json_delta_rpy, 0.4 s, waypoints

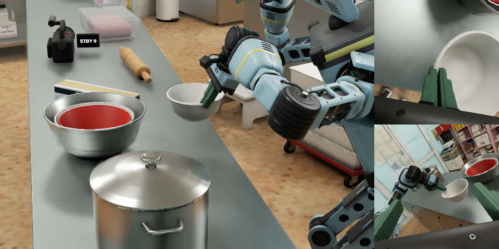R 386 -168 372, 35 94 -7, 88 -35 -32, 110. L 481 258 158, 45 -7 -89, 46 -84 29, 2. Camera 280 1851 797, 14 -90 -40, -99 -16 1

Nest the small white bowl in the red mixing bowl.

{"right": {"position": {"x": 0.3, "y": -0.2, "z": -0.2}}, "left": {"position": {"x": 65.4, "y": 22.5, "z": 63.4}, "rotation": {"roll": 0.8, "pitch": 0.3, "yaw": -0.1}, "grip": 0.00}}
